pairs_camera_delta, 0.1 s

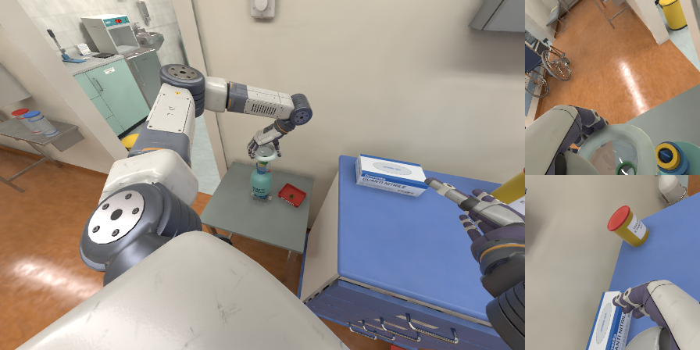R 357 28 322, -5 -60 80, 94 23 24, 96, tips 15 -12 123, 21 106 124, 4 106 125, -13 107 122, -28 104 102. L 9 -88 697, 0 68 74, 99 9 -8, 90, tips 14 11 123, 21 -95 124, 4 -92 125, -13 -93 122, -28 -88 109. Base. Head 46 48. Camera 1532, 0 -67 -74

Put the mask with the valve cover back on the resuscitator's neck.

R: position x=+0 y=+0 z=+0 | L: position x=-11 y=-23 z=+23 rotation rx=+0.2 ry=-3.5 rz=-3.5 grip=-15 thumb thumb_x=-1 thumb_y=-30 thumb_z=+4 index index_x=+0 index_y=+15 index_z=+1 middle middle_x=+0 middle_y=+10 middle_z=-1 ring ring_x=+1 ring_y=+4 ring_z=+0 little little_x=+1 little_y=+2 little_z=+1 | base forward=+0 left=+0 turn_left=+0.0 | head pan=-0.1 tilt=-0.1
